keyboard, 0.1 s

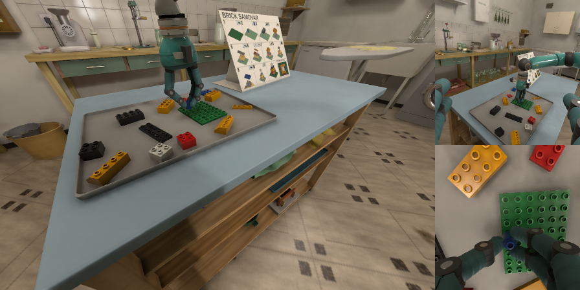R -85 154 395, 4 100 4, 75 -5 66, 5, tips 0 -12 145, 12 12 146, -12 9 146. L -319 -154 -21, 29 7 95, 96 -4 -29, 126, tips 0 75 145, 12 -74 147, -12 -74 147. Base. Head -46 38. Camera 981, 0 61 79, 100 0 0

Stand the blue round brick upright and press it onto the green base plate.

R> f4 s1 x5
